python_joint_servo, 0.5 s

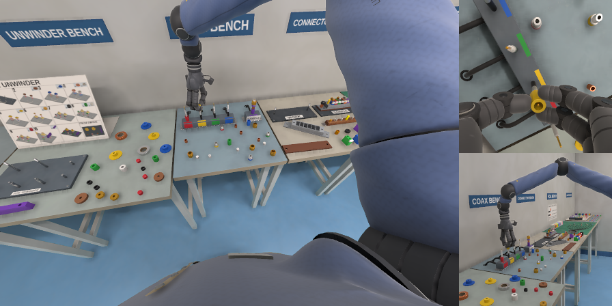R joints 119 10 -128 85 -59 37 14, 839 12 110, -8 4 -100, -86 49 9, 5, tips 0 -16 158, 15 12 160, -15 12 160. Torso joints 556. Base. Camera 133 -17 567, 63 -12 -77, -18 -98 0
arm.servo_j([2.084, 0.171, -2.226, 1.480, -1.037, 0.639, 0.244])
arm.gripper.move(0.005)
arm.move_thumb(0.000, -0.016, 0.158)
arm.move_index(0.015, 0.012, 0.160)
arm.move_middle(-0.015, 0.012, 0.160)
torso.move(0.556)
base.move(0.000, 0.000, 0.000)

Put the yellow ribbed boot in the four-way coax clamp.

arm.servo_j([2.027, 0.164, -2.244, 1.474, -0.999, 0.591, 0.255])
arm.gripper.move(0.000)
arm.move_thumb(0.000, -0.005, 0.152)
arm.move_index(0.015, 0.001, 0.154)
arm.move_middle(-0.015, 0.003, 0.155)
